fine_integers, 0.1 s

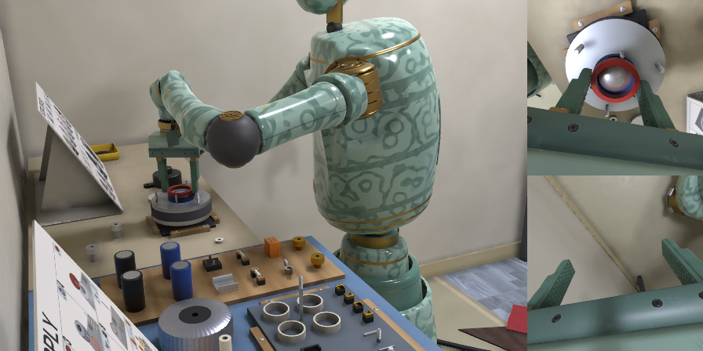R 34 -523 752, -2 -1 -100, 0 100 -1, 110. L 470 198 906, 0 0 -100, 99 -14 0, 57. Base. Camera 267 1376 1328, 1 -95 -32, -100 0 -3
3441,-52320,75209,19,-31247,181,11000,46955,19766,90591,-23715,-20558,60,5715,0,0,0

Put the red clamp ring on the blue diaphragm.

3453,-52317,75211,18,-31247,182,11000,46998,19761,89945,-23723,-20560,47,5379,-15,9,3
